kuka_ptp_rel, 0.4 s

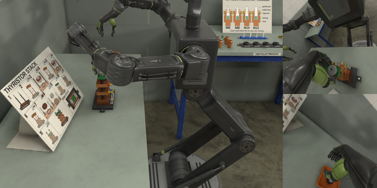R joints 125 79 -102 120 -97 78 -138, 432 -332 228, -1 1 -100, 100 1 -1, 42, tips 15 18 124, 21 75 125, 4 75 125, -13 76 121, -27 78 109. L joints 96 27 -83 82 130 -91 -78, 431 54 190, 3 -2 -100, 72 69 1, 45, tips 15 -17 124, 21 -76 126, 4 -77 125, -12 -77 122, -27 -79 110. Torso joints 358. Base. Camera 290 1220 755, -3 -86 -51, -100 3 2

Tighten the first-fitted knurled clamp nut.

R: PTP_REL {A1 0.05, A2 0.02, A3 0.04, A4 -0.18, A5 0.13, A6 0.04, A7 -0.20}
R: GRIP(41.9)
L: PTP_REL {A1 3.94, A2 10.14, A3 -4.10, A4 15.84, A5 -8.85, A6 21.71, A7 33.51}
L: GRIP(44.4)
SET_torso({t1 -1.0})
